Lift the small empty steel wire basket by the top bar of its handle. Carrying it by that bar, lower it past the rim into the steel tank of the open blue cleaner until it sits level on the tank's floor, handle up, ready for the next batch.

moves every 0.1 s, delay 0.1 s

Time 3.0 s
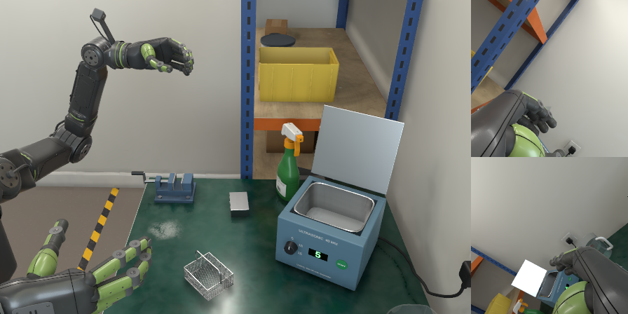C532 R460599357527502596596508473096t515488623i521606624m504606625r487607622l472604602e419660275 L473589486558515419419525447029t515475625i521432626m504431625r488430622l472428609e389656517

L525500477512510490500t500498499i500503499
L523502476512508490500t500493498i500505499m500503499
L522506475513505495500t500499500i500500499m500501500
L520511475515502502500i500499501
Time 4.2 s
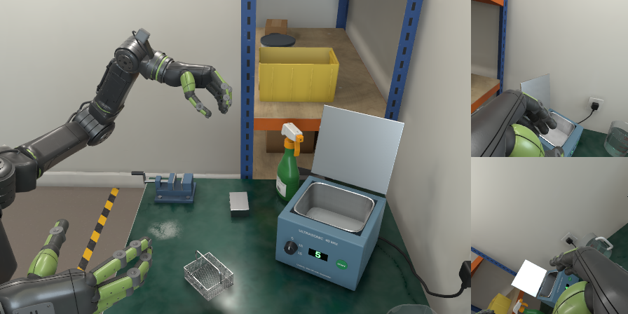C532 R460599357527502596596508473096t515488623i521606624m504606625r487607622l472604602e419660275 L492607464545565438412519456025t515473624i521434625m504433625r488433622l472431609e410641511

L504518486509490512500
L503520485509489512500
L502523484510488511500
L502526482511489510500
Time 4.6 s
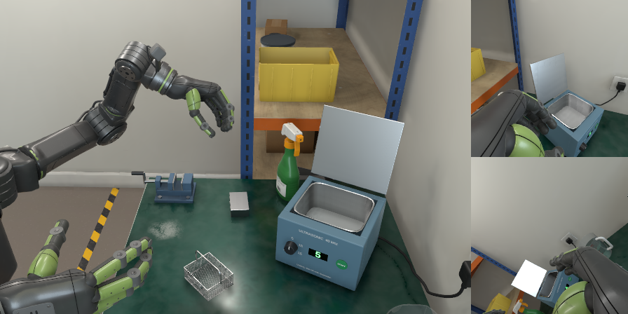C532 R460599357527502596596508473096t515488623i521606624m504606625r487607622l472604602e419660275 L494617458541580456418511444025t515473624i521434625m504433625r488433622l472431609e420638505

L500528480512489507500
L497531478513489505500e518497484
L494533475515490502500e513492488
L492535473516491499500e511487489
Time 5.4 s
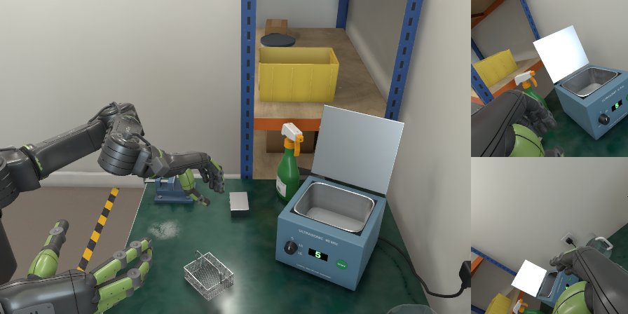C532 R460600357527502596596508473096t515488623i521606624m504606625r487607622l472604602e419660275 L488648438548588505436539434025t515473624i521434625m504433625r488433622l472431609e433629492

L483530474513499494500e515454466
L481531474513501493500e515447451
L478532475514501493500e516447432
L478530476513501493500e514456418
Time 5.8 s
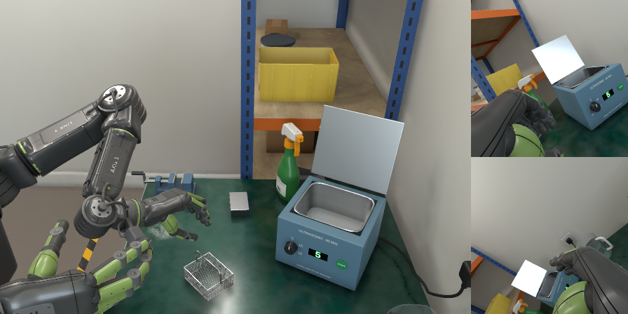C532 R460600357527502596596508473096t515488623i521606624m504606625r487607622l472604602e420660275 L481661427558579522441559444025t515473624i521434625m504433625r488433622l472431609e440607470

L479527477512501493500e510470413
L483520483509501495500e504486430
L488512489505501497500e500494454
L493506496502500499500e499498478
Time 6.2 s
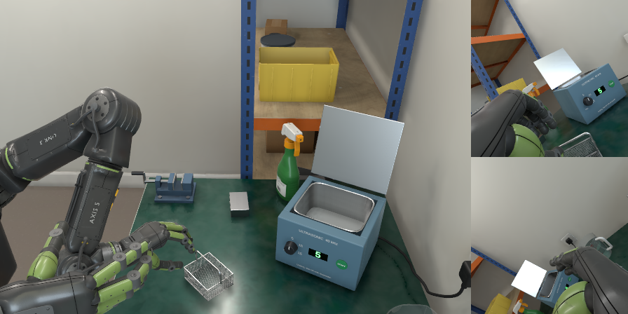C532 R460600356527501596596508473096t515488623i521606624m504606625r487607622l472604602e419660275 L474670419565569531446571454025t515473624i521434625m504433625r488433622l472431609e442599440

hold
hold
hold
L499499500
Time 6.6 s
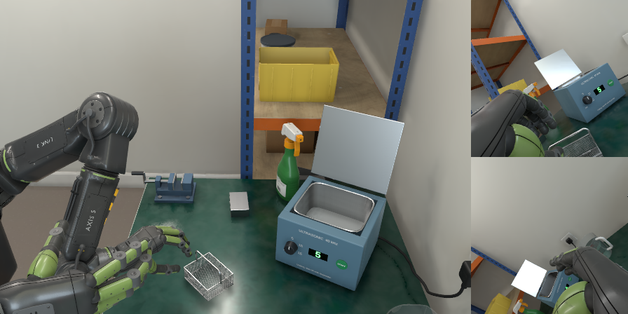C532 R460600356527501596596508473096t515488623i521606624m504606625r487607622l472604602e420660275 L474670419565569532446571455025t515473624i521434625m504433625r488433622l472431609e442599439

hold
hold
L498498501
hold
hold
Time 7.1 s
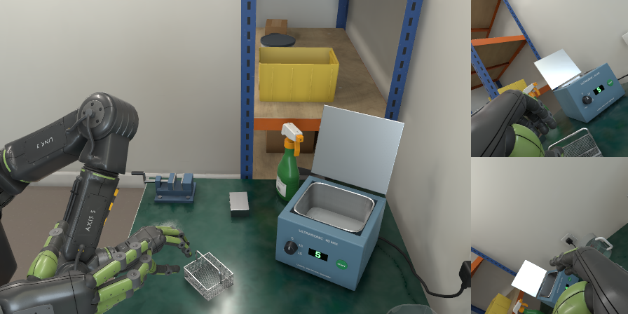C532 R460600356527501596596508473096t515488623i521606624m504606625r487607622l472604602e420660275 L474670419565569532446571455025t515473624i521434625m504433625r488433622l472431609e442599439

hold
L505499506
L512500510
L518504514501501499500e504507519
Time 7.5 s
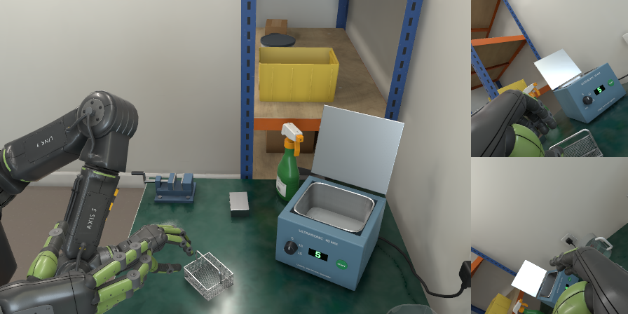C532 R460600356527501596596508473096t515488623i521606624m504606625r487607622l472604602e420660275 L476670421565569532446571455025t515473624i521434625m504433625r488433622l472431609e442599441

L522509516e508517526
L521515515e510523525
L517518512500501499500e510526520
L513516508e508523515
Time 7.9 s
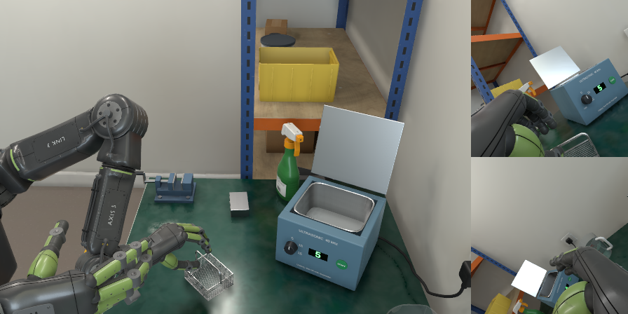C532 R460600356527501596596508473096t515488623i521606624m504606625r487607622l472604602e419660275 L486676426566568532446572456025t515473624i521434625m504433625r488433622l472431609e445608451

L509512506e504516507
L506508504
L503504502
L501501501
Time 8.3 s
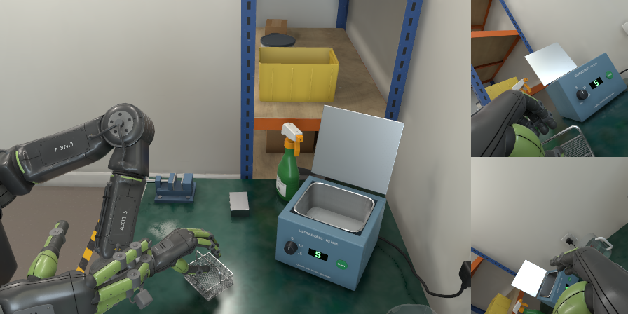C532 R460600356527501596596508473096t515488623i521606624m504606625r487607622l472604602e419660275 L489680428566568532446572456025t515473624i521434625m504433625r488433622l472431609e447612453

hold
hold
L498498500t500495500i500503500m500504500r500505500l500505500
L497498500
L498498500i500504500m500504500r500505500l500505500
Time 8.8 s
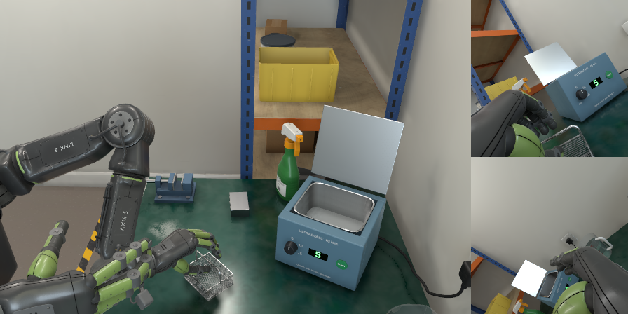C532 R460600356527501596596508473096t515488623i521606624m504606625r487607622l472604602e419660275 L489680428566568531446572456019t515470624i521436625m504436625r488436622l472434609e447612453

Lt500496500i500504500m500505500r500505500l500505500
Lt500496500r500505500l500505500
Lt500496500i500504500m500505500r500505500l500505500
Lt500496500i500504500m500505500r500506500l500505500
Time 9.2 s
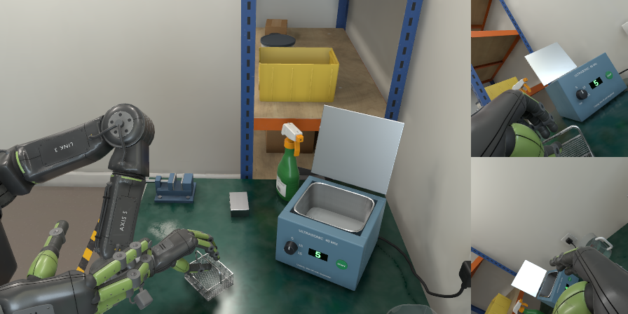C532 R460600356527501596596508473096t515488623i521606624m504606625r487607622l472604602e419660275 L489680428566568531446572456010t515465624i521440625m504441625r488442622l472440609e447612453

L499498501t500496500i500504500m500505500r500505500l500505500
L499495501t500496500i500504500m500505500r500506500l500505500
L499490501t500496500i500504500m500505500l500504500
L499481501t500501500i500504500m500504500
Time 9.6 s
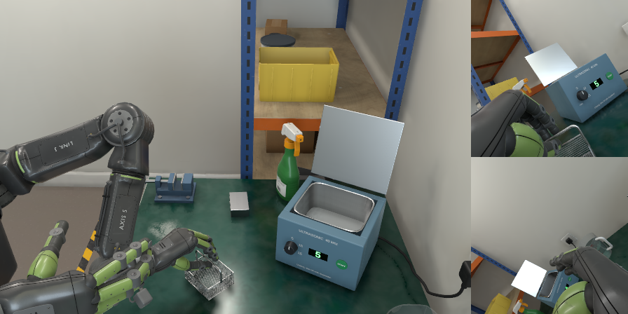C532 R460600356527501596596508473096t515488623i521606624m504606625r487607622l472604602e419660275 L489678428566568531446572456001t515462625i521445625m504447625r487448622l472446609e446611454

L500473501i500504500
L499468500t500497499i500500499m500500499r500503500l501503500e488476507
L499467500t500491498i500501499m500500499e486474506
L500472501t501487496i500502498m500501499
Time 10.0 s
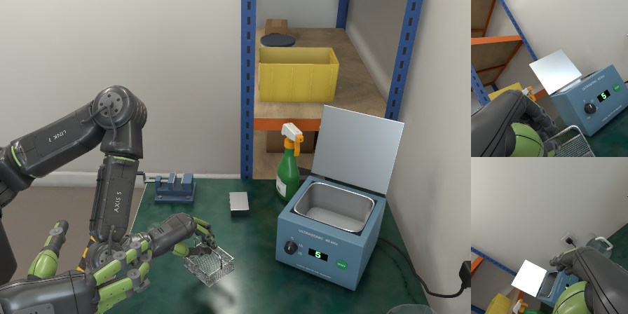C532 R460599356527501596596508473096t515488623i521606624m504606625r487607622l472604602e419660275 L489666428566568531446572456000t515460624i521447625m504449624r487451622l472449609e441601457

L500479501t501488496i500504498m500502499l500501500
L499489501t501491497i499506498
L499496501
Lt500494498
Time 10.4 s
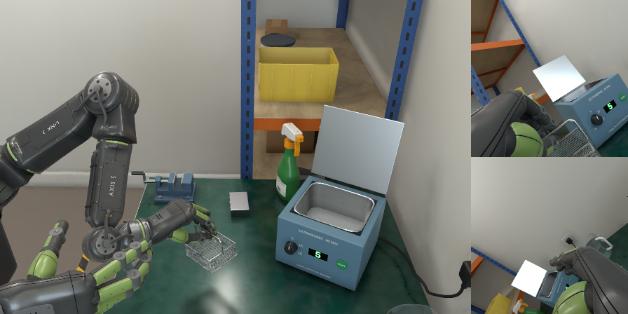C532 R460600356527501596596508473096t515488623i521606624m504606625r487607622l472604602e419660275 L489660428566568531446572456000t516456623i521447625m504450624r487452622l472449609e439598459

Ll501501499
L500498501
L504493502
L509486504501500501500
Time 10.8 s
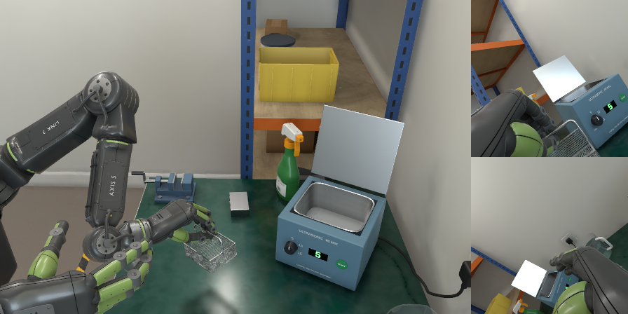C532 R460600356527501596596508473096t515488623i521606624m504606625r487607622l472604602e419660275 L490659428566568532446572456000t515457623i520447625m504450624r487452622l473450609e438597460

L519475507502500502500
L529467510502499502500e484483512
L536465513503499502500e485485510
L539466514503500502500e491495514
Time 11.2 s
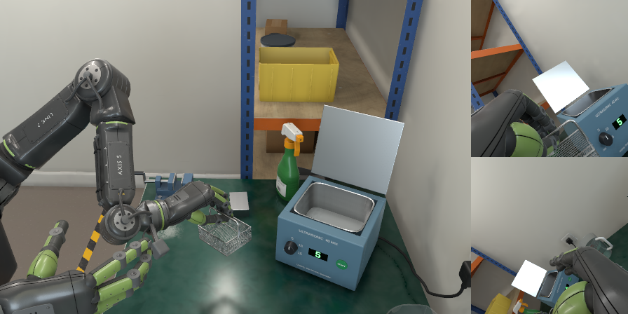C532 R460599356527501596596508473096t515488623i521606624m504606625r487607622l472604602e420660275 L501647432563569535444572458000t515457623i520447625m504450624r487452622l473450609e432591464

L543470515503501502500e501511519
L546476517503500502500e508523519
L549483519502500502500l500499500e511524512
L550489519501500502500i500504499e511518501
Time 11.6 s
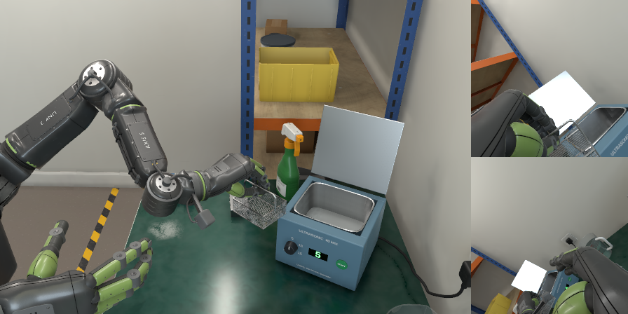C532 R460600356527502596596508473096t515488623i521606624m504606625r487607622l472604602e419660275 L522636439560570538441571461000t515457623i520447625m504450624r487452622l473450609e435598471

L550495518499500501500
L551500517e517525492
L552505518498500501500t500493497
L550510518498499502500
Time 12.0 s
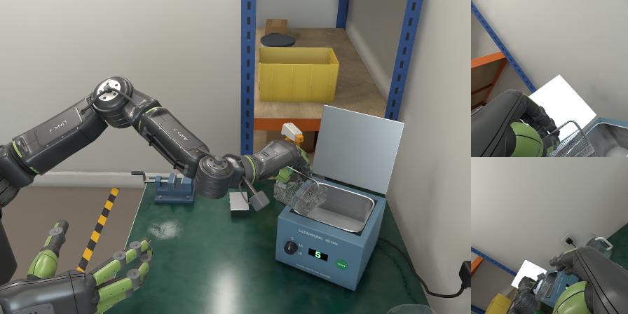C532 R460599356527502596596508473096t515488623i521606624m504606625r487607622l472604602e419660275 L544636447558573537440569460000t515457623i521447625m504450624r487452622l472449609e441608467

L545511515
L538510512499500500500
L526508509t501492497
L515505505
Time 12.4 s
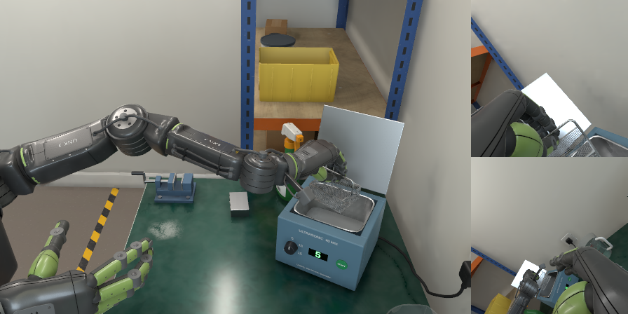C532 R460600356527502596596508473096t515488623i521606624m504606625r487607622l472604602e419660275 L561640453556574536439567458000t515456623i521447625m504450624r487452622l472449609e448618457

L506502502
hold
hold
hold
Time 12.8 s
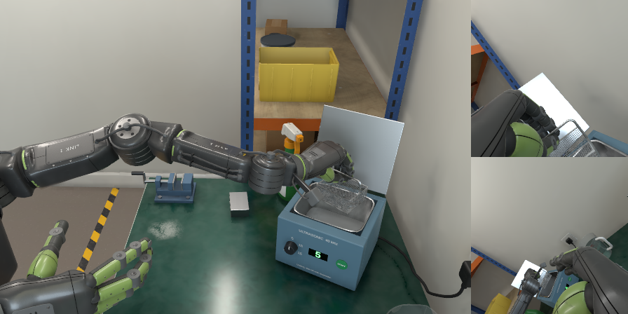C532 R460599356527501596596508473096t515488623i521606624m504606625r487607622l472604602e419660275 L563640453557574536439567458000t515456623i521447625m504450624r487452622l472449609e449620455

L497502500499500500500
L495506499498500501500
L493511500497500503500
L492516500497500504500e499500505
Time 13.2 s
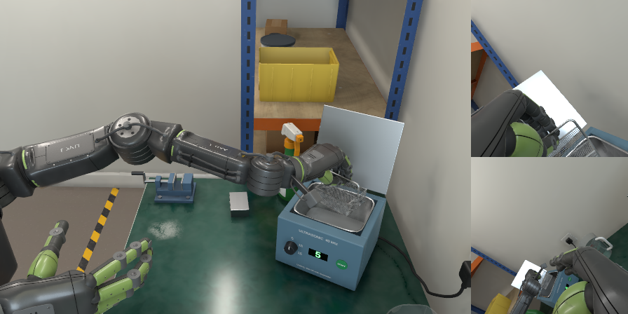C532 R460600356527501596596508473096t515488623i521606624m504606625r487607622l472604602e419660275 L561643453555576534438565456000t515456623i521447625m504450624r487452622l472449609e448620457

L494521500496500504500
L496522500496500504500
L498523501496500504500
L499522502496500504500
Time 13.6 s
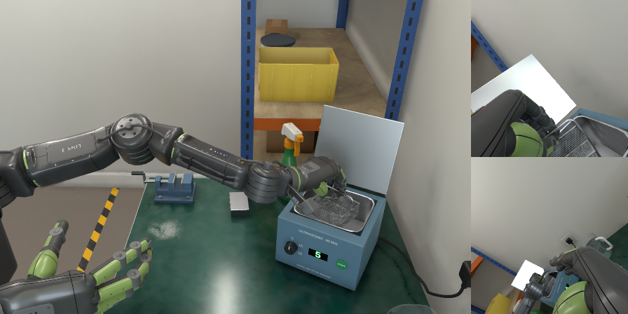C532 R460600356527501596596508473096t515488623i521606624m504606625r487607622l472604602e419660275 L560654453550581530434558453000t515456623i521447625m504450624r487452622l472449609e449622458

L500520502
L500517502
L499513501
L499510501
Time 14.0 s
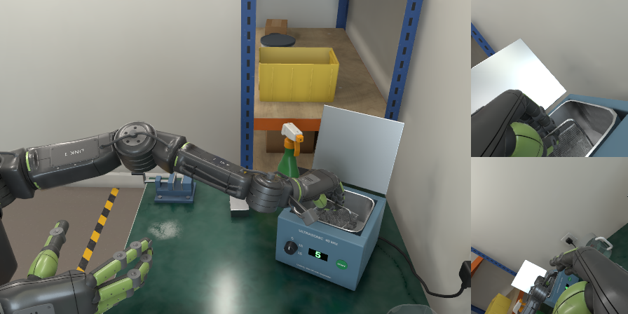C532 R460600356527501596596508473096t515488623i521606624m504606625r487607622l472604602e419660275 L560662453548583528432556452000t515456623i521447625m504450624r487452622l472449609e449627458

L499506501
L499503500
hold
hold
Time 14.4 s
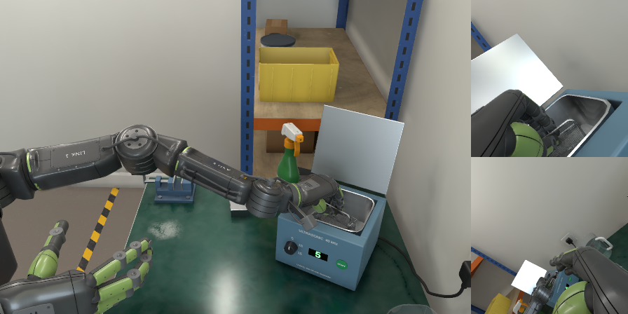C532 R460600356527501596596508473096t515488623i521606624m504606625r487607622l472604602e419660275 L560664453549583528433556452000t515456623i521447625m504450624r487452622l472449609e450628458

hold
Lt500496499i500502499m500501500
L498498501t500501500i500501500m500501500
Lt500502500i500498500m500498500r500498500l500498500
L498497500t500504500i500496500m500495500r500495500l500495500
Lt500516501i500485501m500485501r500475502l499484501
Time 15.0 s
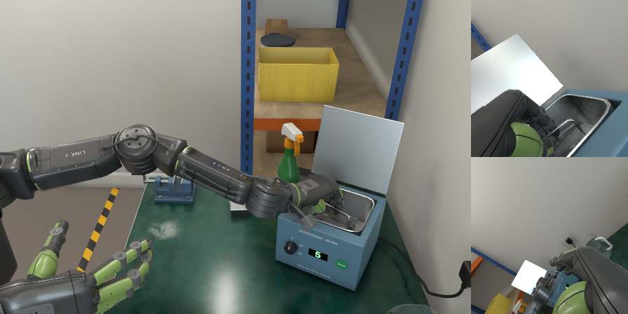C532 R460600356527501596596508473096t515488623i521606624m504606625r487607622l472604602e419660275 L560664453549583528433556452000t515458623i521445625m504449624r487451622l473448609e449628458

L499497500t500519501i500483500m500481501r500479501l500480501
L497495500i500487500m500484501r501486499
L495491498t500508500r500494498l501491499e498491501
L493484497t500504500l500496499
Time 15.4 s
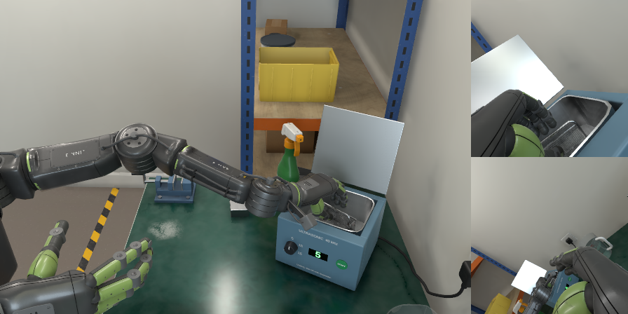C532 R460600356527501596596508473096t515488623i521606624m504606625r487607622l472604602e419660275 L559663453549583528432556452031t515476624i521429625m504430625r488431622l472428610e449626459

L491477495
L488469494l500499500
L486462493
L484457492e491475505
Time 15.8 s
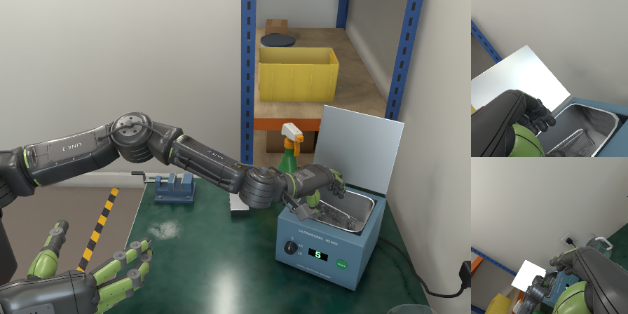C532 R460600356527501596596508473096t515488623i521606624m504606625r487607622l472604602e419660275 L555652451549583528433556452035t515478624i521428625m504428625r487427622l472426609e447618462

L484457491e490475503
L486461492e492480501
L489470494e494485500
L493483497
